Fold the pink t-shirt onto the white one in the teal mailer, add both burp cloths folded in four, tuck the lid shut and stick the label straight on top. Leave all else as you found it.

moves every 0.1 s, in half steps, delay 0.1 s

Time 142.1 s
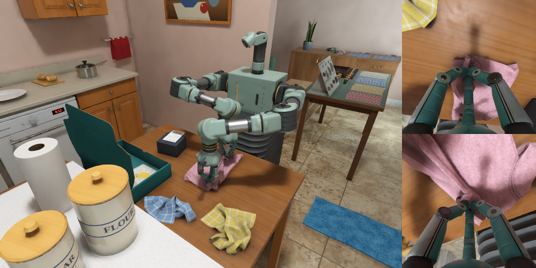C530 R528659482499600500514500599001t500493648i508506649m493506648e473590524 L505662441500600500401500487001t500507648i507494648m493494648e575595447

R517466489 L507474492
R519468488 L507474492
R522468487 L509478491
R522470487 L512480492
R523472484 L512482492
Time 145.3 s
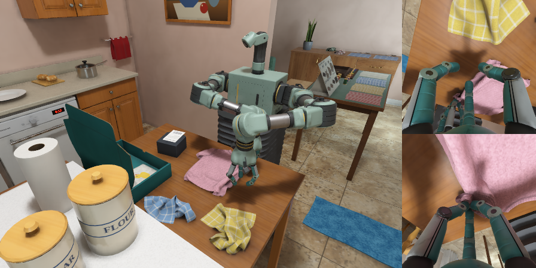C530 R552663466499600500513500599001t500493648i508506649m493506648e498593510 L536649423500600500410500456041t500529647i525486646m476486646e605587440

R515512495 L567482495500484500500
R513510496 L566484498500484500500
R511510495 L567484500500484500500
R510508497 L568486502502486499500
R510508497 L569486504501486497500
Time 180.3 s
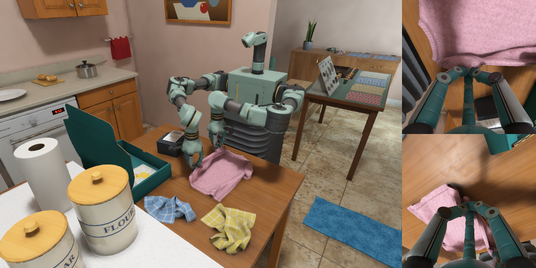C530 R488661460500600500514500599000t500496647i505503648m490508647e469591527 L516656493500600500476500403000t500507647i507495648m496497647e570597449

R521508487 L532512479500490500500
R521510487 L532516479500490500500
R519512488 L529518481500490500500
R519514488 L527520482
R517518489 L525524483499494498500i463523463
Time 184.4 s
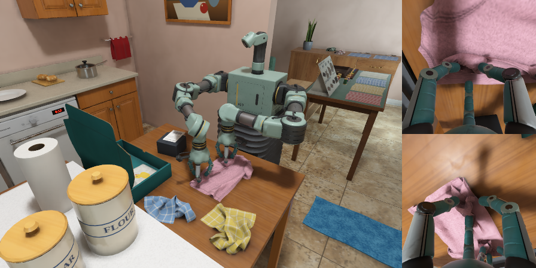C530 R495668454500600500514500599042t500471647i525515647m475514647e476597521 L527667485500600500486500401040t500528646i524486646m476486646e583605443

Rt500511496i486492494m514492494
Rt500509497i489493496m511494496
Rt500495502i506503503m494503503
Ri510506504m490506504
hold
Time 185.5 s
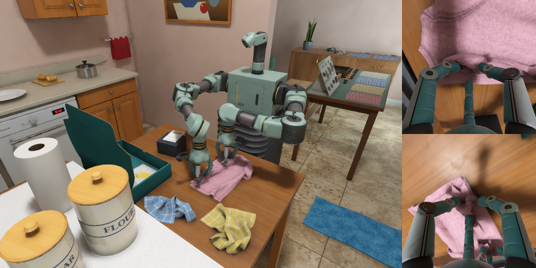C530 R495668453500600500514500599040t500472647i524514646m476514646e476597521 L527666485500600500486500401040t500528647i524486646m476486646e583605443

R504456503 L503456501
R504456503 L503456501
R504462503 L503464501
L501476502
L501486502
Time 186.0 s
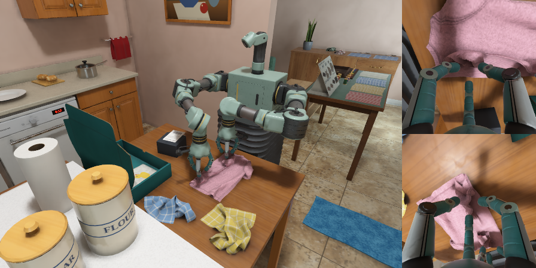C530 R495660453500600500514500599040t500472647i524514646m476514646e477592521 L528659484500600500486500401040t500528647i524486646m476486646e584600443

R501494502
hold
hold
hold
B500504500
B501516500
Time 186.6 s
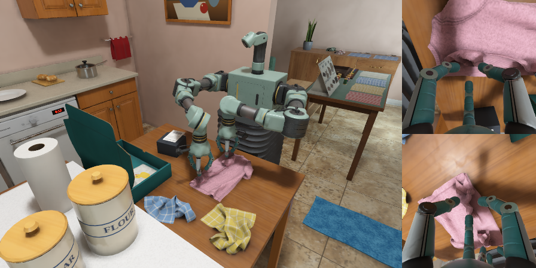C530 R496660453500600500514500599040t500472647i524514646m476514646e477591521 L528658484500600500486500401040t500528647i524486646m476486646e584599443

B502531499
B503539499
B502537500
B501526500
hold
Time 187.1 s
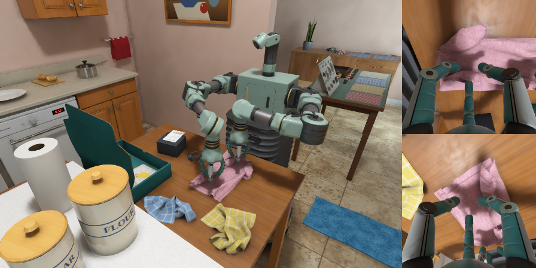C530 R509660441499600501513499599040t500472647i524514646m476514646e489592511 L541658473499600501486501401040t500528647i524486646m476486646e595599433

hold
hold
hold
hold
hold
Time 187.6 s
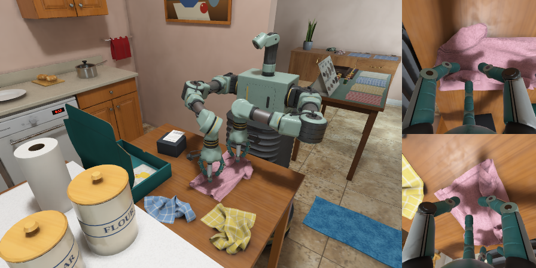C530 R507659443500600500514500599040t500472647i524514646m476514646e490591510 L539658474500600500486500401040t500528647i524486646m476486646e596599432

hold
hold
hold
R501496502500492500500t500502500i499499500m501499500 L502496504500492500500
R504494496500482500500t500507498i493496498m507496498 L509496500500482500500
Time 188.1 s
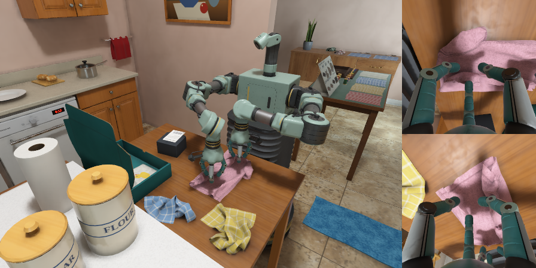C530 R508660442500600500514500599040t500472647i524514646m476514646e490591510 L540658473500600500486500401040t500528647i524486646m476486646e597599432

R508494489500468500500t500503499i497498499m503498499 L514496497500468500500
R508492485500458500500t500507498i492495497m508495497 L521496496500458500500
R512492483500452500500t500498501i502501501m497501501 L525496496500452500500
R515494481498448501500t500497501 L529494495500448500500
R517494480498448501500 L530494492500448500500
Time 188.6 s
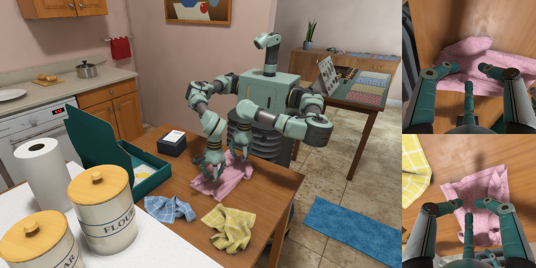C530 R510659439500600500489500599028t500477646i519511645m481511645e493591508 L544657472500600500511500401040t500528647i524486646m476486646e599601431

R519496479500448500500 L531496491499446498500
R519496479500448500500 L533498490499446498500
R521498480500448500500 L535498489499448498500
R521500480500446500500 L536500487498448501500
R526504480499446498500 L537504484498448501500
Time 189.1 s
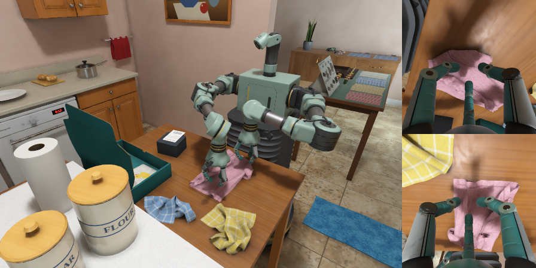C530 R514658434500600500453500588035t500474646i522512646m477512646e500592504 L550657470500600500547500412040t500528647i524486646m476486646e605604429

R529510479497446499500 L539514480500448500500
R529518479498450501500 L542522477500448500500
R528518479498456501500 L538522477500456500500
R521516485500466500500 L530520480499466498500
R514508493500478500500 L519510488499478498500
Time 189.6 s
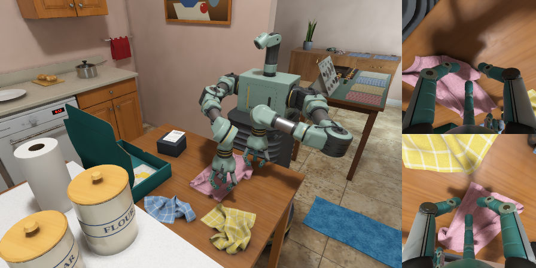C530 R519662429500600500425500566035t500474646i522513646m477512646e509595499 L558661465500600500575500434040t500528647i524486646m476486646e615609427

hold
R502500504
L499498503
hold
hold
hold
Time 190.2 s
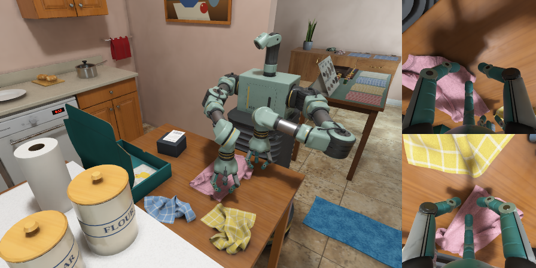C530 R520663428500600500421500561035t500474646i522513646m477512646e513597498 L560662464501600500579499439040t500528647i524486646m476486646e618610427

hold
R501498506
hold
hold
R501496506
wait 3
R501500506 L496500504500496500500
R501504506 L492502506500492500500
R500508504 L487508511500486500500
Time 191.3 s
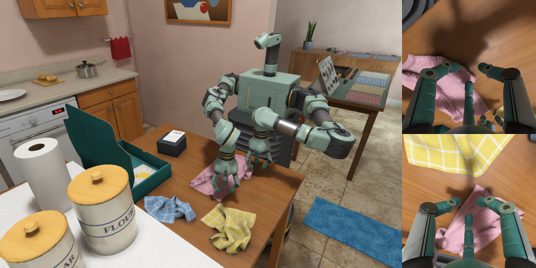C530 R521663428500600500421500561035t500474646i522513646m477512646e512597498 L560662464501600500580500440040t500528647i524486646m476486646e618610427

R500512504 L484512513500480500500
R500516504 L484518513500476500500
R501520506 L486522512500474500500
R501522506 L489524510498476501500
R500522504 L493524508498480501500
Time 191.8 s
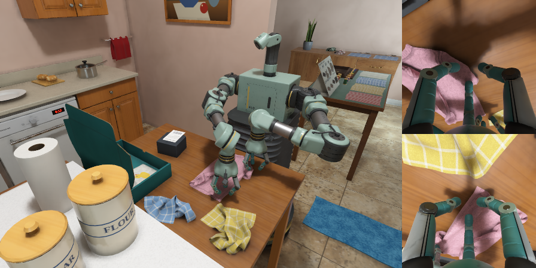C530 R521666428500600500421500561035t500474646i522513646m477512646e512599498 L557666465501600500588500452040t500528647i524486646m476486646e615614428

R498522505 L496526506500486500500
R500522504 L497526504500490500500
R500520504 L497522504500492500500
R500516504 L499516503
L499510503
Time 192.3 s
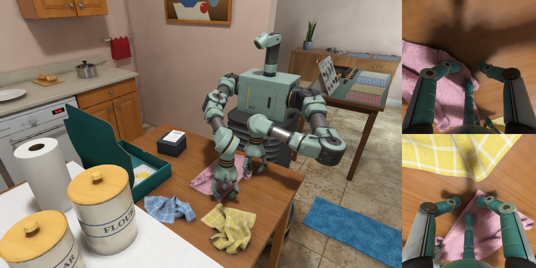C530 R521671428500600500421500561035t500474646i522513646m477512646e513602498 L556671466500600500592500461040t500528647i524486646m476486646e614619428

hold
hold
hold
Rt500505500i497498500m504498500 Lt500495500i496502500m503502501
hold
Rt500505500i496498500 Lt500495500i496502500
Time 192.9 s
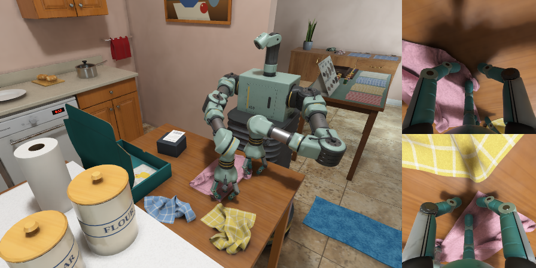C530 R521672428500600500421500561032t500477647i521512646m479512646e513603498 L556672466500600500592500461036t500526647i523487646m477487646e614619428

Rt500505500i496498500m504498500 Lt500495500i496502500m504502500
Rt500505500m504498500 Lt500495500i496502500m504502500
Rt500505500i496498500 L502500504t500495500i496502500
Rt500505500i496498500m504498500 Lt500495500i496503500m503502501
Rt500505500i496498500m504498500 Lt500495500i496503500m503502501
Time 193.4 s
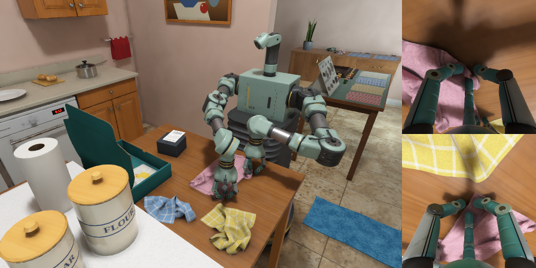C530 R521672428500600500421500561019t500484647i516509646m484509646e513603498 L556672466500600500592500461023t500518647i517490646m482490646e614620429

Rt500505500i496498500m504498500 Lt500495500i496503500m503502500
Rt500505500i496498500m504498500 Lt500495500i496502500m504502500
Rt500505500i496498500m504498500 Lt500495500i495502500m504502500
Rt500505500i496497500m504498500 Lt500495500i495502500m504502500
Rt500505500i496497500m505497500 Lt500495500i495503500m504502500
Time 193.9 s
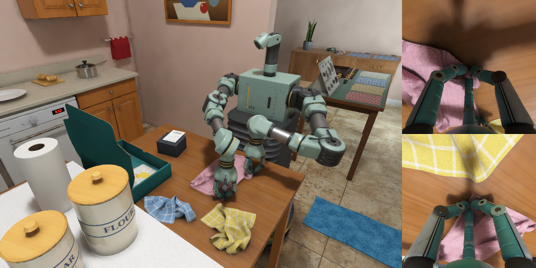C530 R521672428500600500421500561006t500492647i510506647m488507647e513603498 L556672466500600500592500461011t500510647i512493647m486492647e614619428

Rt500505500i496497500m505497500 Lt500495500i495503500m504502500
Rt500506499i495497499m506497499 Lt500495500i495503500m504503500
Rt500506499i494496499m507497499 Lt500494500i494504499m505503500
Rt500503499i498498499m507497499 Lt500493499i493505499m501500500
Rm507497498 Lt500486492i482511489m515509491
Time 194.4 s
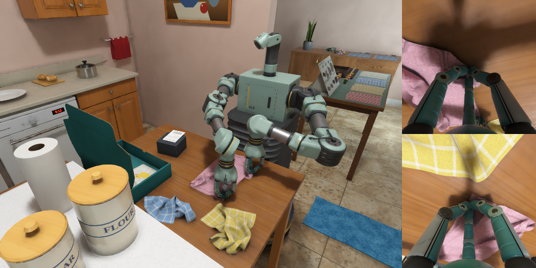C530 R521672428500600500421500561000t500496648i509506649m492504648e513603498 L556672466500600500592500461004t500506649i509494649m489493648e614619428

Rt500508496i490494494m510495494 Lt500474482i469519474m529517478
Rt500521488i476486483m524487482 Lt500466474i460524460m537522466
Rt500530478i465480469m535480467 Li461524461
Rt500531476i463479464m539478462
Li463524462
Rm538478462
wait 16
R499494507 L499494503500502500500
R497486508 L497486504500504500500
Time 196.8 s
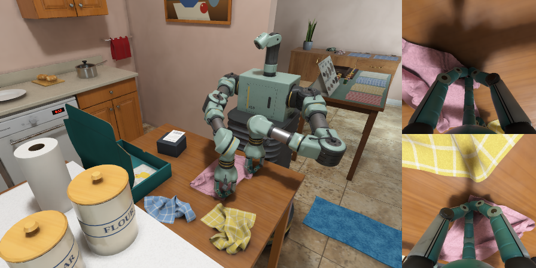C530 R521672428500600500421500561000t500498647i507504647m493504648e513603498 L556672466500600500592500461001t500506648i506494648m490495646e614619429

R494476510 L491474504500510500500
R493470513 L487464509500514500500
R488468517 L479462513500518500500m536520467
R486472521 L476464519500518500500
R485478519 L476472519500516500500
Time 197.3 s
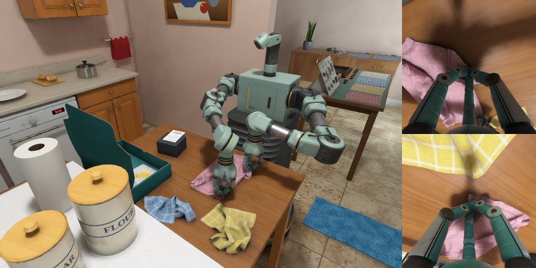C530 R520668429500600500421500561000t500498647i507504647m493504648e510599499 L554667467500600500589500455001t500506648i506494648m490495646e611616428

R487484515 L479480517500512500500
R492490511 L487488513500508500500
hold
hold
L499498503
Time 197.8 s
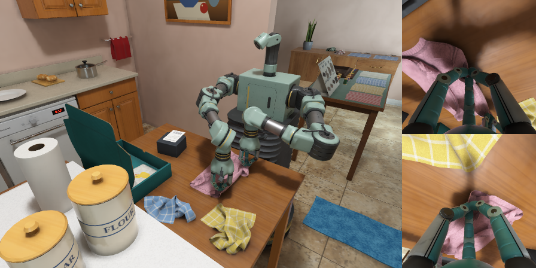C530 R517666431500600500421500561000t500498647i507504647m493504648e506597501 L550664469500600500585500448001t500506648i506493648m490495646e606613429

R498498505
hold
hold
hold
hold
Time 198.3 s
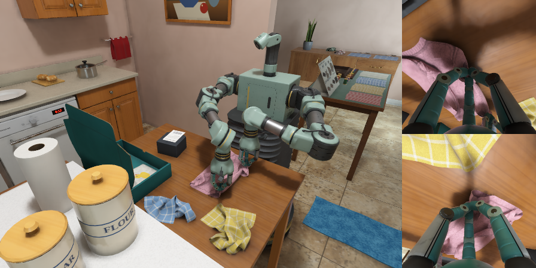C530 R517666431500600500421500561000t500498647i507504647m493504648e506597501 L550664469500600500585500448001t500506648i506493648m490495646e606613429

hold
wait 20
R498492505 L498492505499502498500
R496486506 L495484507499504498500
R494480510 L488476513500508500500
R489476514 L479470517500510500500
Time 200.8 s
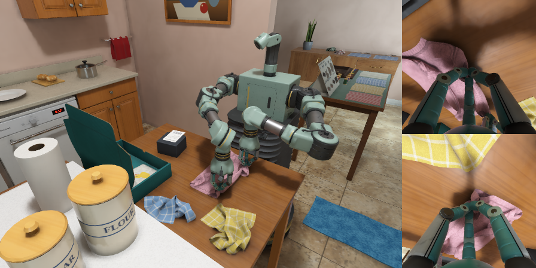C530 R517665431500600500421500561000t500498647i507504647m493504648e505596501 L550663470501600500585500447001t500506648i506493648m490495646e605613429

R484476517 L475470521500510500500
R479478521 L470474524500510500500
R476484523 L467480528498510501500
R472490525 L465486529498510501500
R472494525 L466492530500510500500
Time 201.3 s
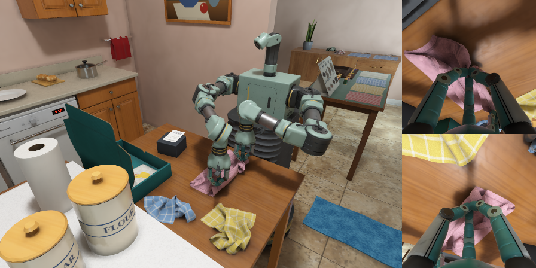C530 R514661434500600500421500561000t500498647i507504647m493504648e501593503 L545658473500600500581500441001t500506648i506493648m490495646e599609431

R472498525 L465498529500510500500
R474504524 L465504529500512500500
R474508524 L467510528500512500500
R475514521 L467514528500514500500
R475516521 L469518527501514502500
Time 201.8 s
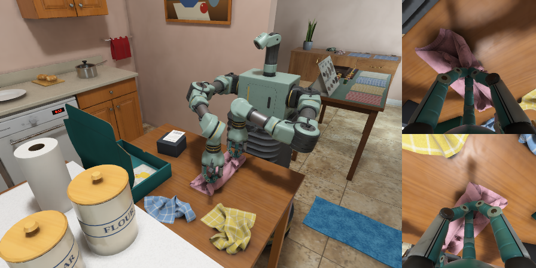C530 R508662439500600500421500561000t500498647i507505647m493504648e494592507 L538658479501600500576499435001t500506648i506493648m490495646e590608434

R479520520 L470522524501514502500
R480520519 L475524521500514500500
R486520516 L480524519500512500500
R488516513 L485520514498510501500
hold
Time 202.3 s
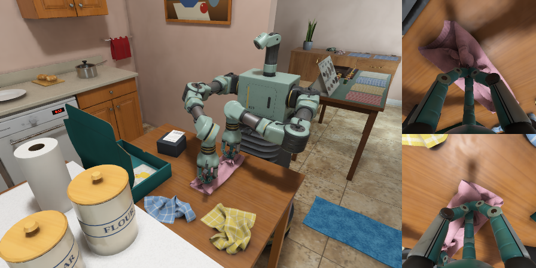C530 R503666442500600500421500561000t500498647i507505647m493504648e489594510 L532664484501600500569500427001t500506648i506493648m490495646e583611438

hold
hold
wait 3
R500498500 L503498501
hold
hold
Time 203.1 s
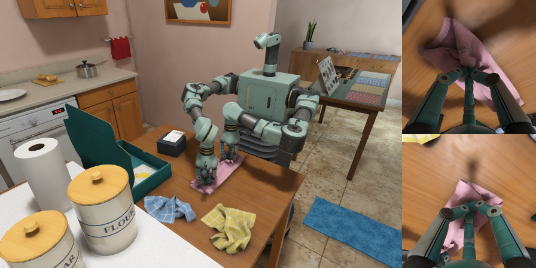C530 R503667443500600500421500561000t500498647i507505647m493504648e488595511 L531665484500600500568500426001t500506648i506493648m490495646e582612438

hold
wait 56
L498500505500502500500
L496500506
R502500504 L492504511500504500500
L488504513
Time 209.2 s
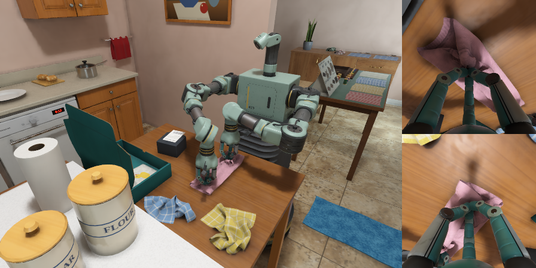C530 R503668442500600500421500561000t500498647i507505647m493504648e489595510 L531665485500600500567500426001t500506648i506493648m490495646e582612438

R500502504 L487506515500504500500
L487506515500504500500
L489504514
R499500503 L492504511
L495500507500502500500
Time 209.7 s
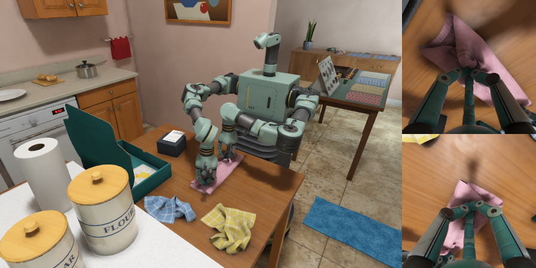C530 R502668443500600500421500561000t500498647i507505647m493504648e488595511 L528667487500600500565500424001t500506648i506493648m490495646e579613440

L500500504
hold
hold
L501498502
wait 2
Lt500467475i464525463m536520468
Rt500520484i472483475m529483473 Lt500476483i472520474m528516478
Rt500495497i494496492m507496491 Lt500499494i494507491m508504493
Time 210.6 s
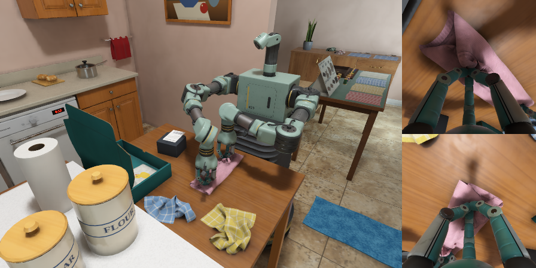C530 R502668443500600500421500561000t500498647i507505647m493504648e488595511 L527667488500600500565500424001t500506648i506493648m490495646e578613441

Rt500482500i513507499m488507498 Lt500518498i514496498m490494499
Rt500480501i516509501m484509500 Lt500520499i517493499m487491501
Rt500482502 Lt500520500i519490501m485489502
Lt500508500i509495501m492495501
Ri503502500 Lt500501501m498499501
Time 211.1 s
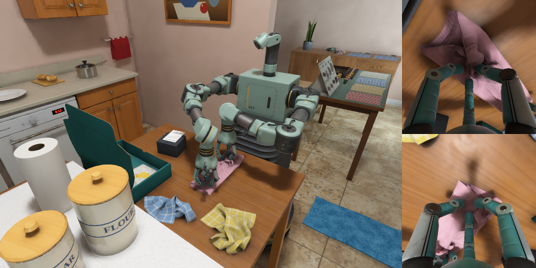C530 R502668443500600500421500561028t500478647i519511646m481511646e488595511 L527667488500600500565500424032t500525646i520489646m480488646e578613441

Lt500498501i499500501
hold
hold
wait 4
R498498505 L499498503
R496498509 L496498506
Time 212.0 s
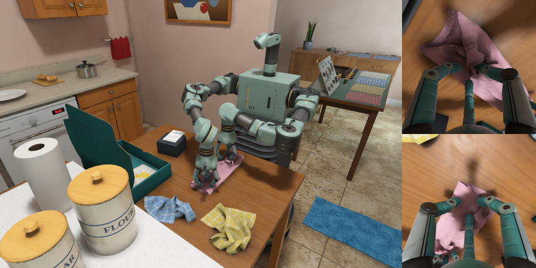C530 R502668443500600500421500561036t500474647i522513647m478513647e488595511 L527667488500600500565500424036t500526647i523487647m478487647e578613441

R488496513 L491498509
R483494515 L488496513
R483492515 L488492513
R485488514 L490488512
R488480513 L493482508
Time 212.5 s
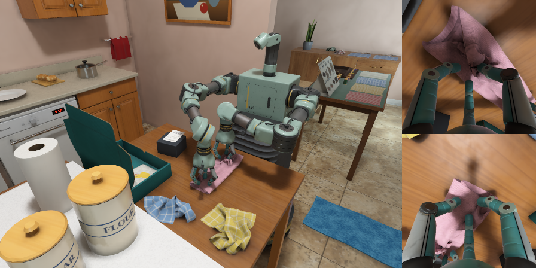C530 R500668445500600500421500561036t500474647i522513647m478513647e486595512 L525667489500600500565500424036t500526647i523487647m478487647e576613442

R494476510 L496478504
R496472506 L497474504
R500472504 L499472503
R500470504 L499472503
R502470504 L501474502
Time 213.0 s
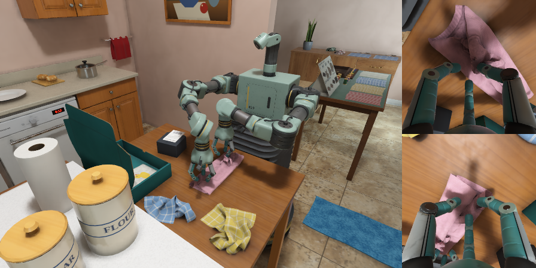C530 R498663446500600500421500561036t500474647i522513647m478513647e484592514 L524662490500600500565500424036t500526647i523487647m478487647e575610443

R502474504 L501476502
R501480502 L501480502
R501486502
hold
hold
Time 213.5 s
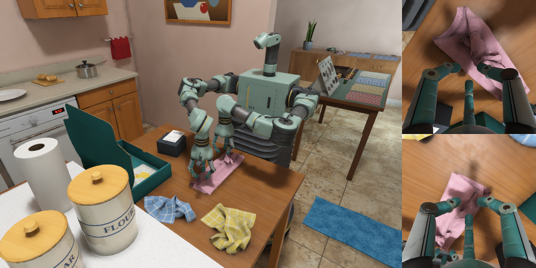C530 R498659446500600500421500561036t500474647i522513647m478513647e485589515 L524659490500600500565500424036t500526647i523487647m478487647e575607443

hold
R498496505499504498500 L512494492501500502500
R493494508498510496500 L523490479
R486492512497516495500 L536484460502502504500
R480490514496522493500 L546480445504502504500
R477488516496526493500 L550478435505504506500
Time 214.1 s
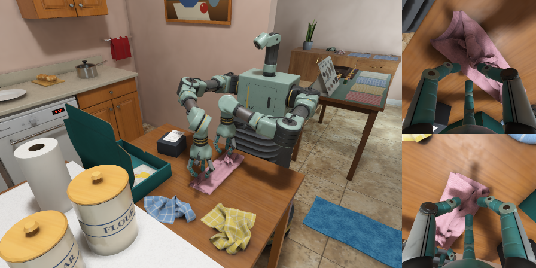C530 R497659447502600499423502564036t500474647i522513647m478513647e483589516 L527658487499600500565501424036t500526647i523487647m478487647e578606440

R475488517496530491500 L547480429505502506500
R475490517495532489500 L537482423505504506500
R475492517495534489500 L527484419506504508500
R475494517495536489500 L508488418506504508500
R479496515495534489500 L490494418507502510500
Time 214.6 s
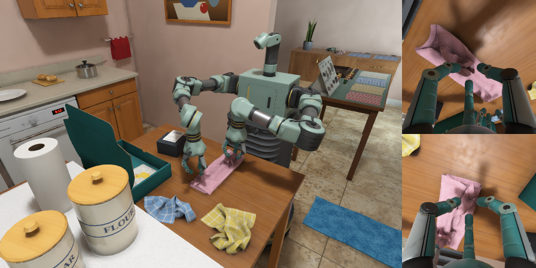C530 R492657450508600495439508579036t500474647i522513647m478513647e476589522 L535654472495600504562507422036t500526647i523487647m478487647e596606432

R479498513496532488500 L475498419505502511500
R481500512496528488500 L467502420505502511500
R481500512496526488500 L465504421505502511500
R483500511496526488500 L463506422507500510500
R487502509496526488500 L461506421507500510500
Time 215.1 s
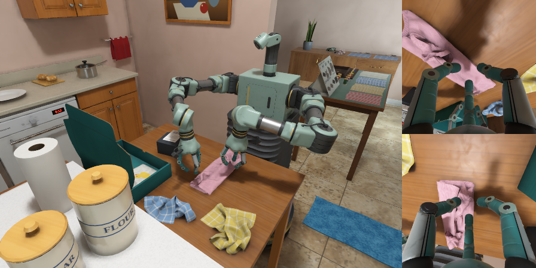C530 R488657452514599490459515590036t500474647i522513647m478513647e471592528 L530654456488599510560515422036t500526647i523487647m478487647e603607430

R490504507499526489500 L458508425507500510500
R494508505500526491500 L453512429504502509500
R498510501500526491500 L448518437
R504514498502524495500 L439524450500500504500
R507516496502520495500 L435530463
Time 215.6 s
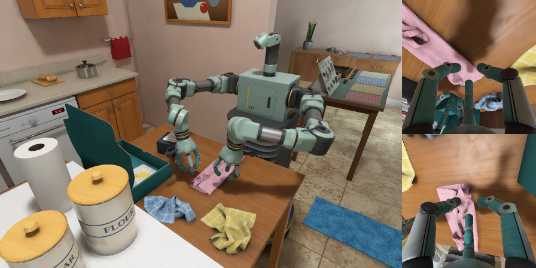C530 R485659452519597486477518596036t500474647i522513647m478513647e468595531 L521657440482597515558522422036t500526647i523487647m478487647e601609430

R509516496503516496500 L439528477
R507514496502512499500 L451524487
R505508497 L470514495
hold
hold
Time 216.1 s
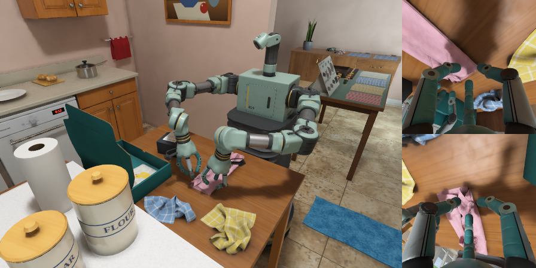C530 R486662451519597485489517598036t500474647i522513647m478513647e468597530 L509662435482597515559523422036t500526647i523487647m478487647e590611434

R503498501500500500500
hold
hold
R501502502 L501502502
R503508501 L501508502
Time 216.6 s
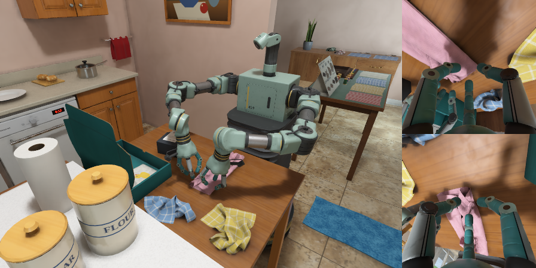C530 R487662451519597485489517598036t500474647i522513647m478513647e468598530 L509663435481597514559523422036t500526647i523487647m478487647e590611435

R504518498 L498518501
R504526498 L498526501
R504530498 L499530503
R504530498 L499530503
R504526498 L499526503
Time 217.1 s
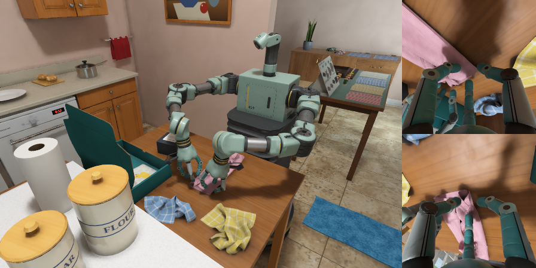C530 R487667450519597485489517598036t500474647i522513647m478513647e469600529 L508667435481597514559523422036t500526647i523487647m478487647e589613435

R504520498 L499520503
hold
R503504501 L501504502
hold
hold
